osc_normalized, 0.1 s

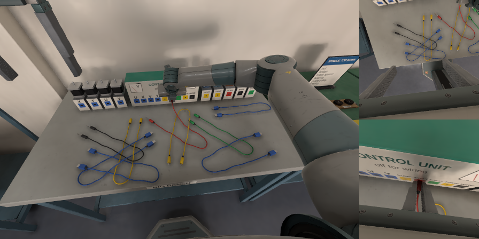R 757 -39 51, 52 0 -86, 0 -100 0, 12. L 456 257 423, 0 0 -100, 0 -100 0, 128. Base. Camera 135 -8 593, 65 -8 -76, -12 -99 0

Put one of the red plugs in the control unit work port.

[0.000, 0.000, 0.000, 0.000, 0.000, 0.000, 0.57, 0.000, 0.000, 0.000, 0.000, 0.000, 0.000, -1.00, -0.002, 0.000, -0.001]
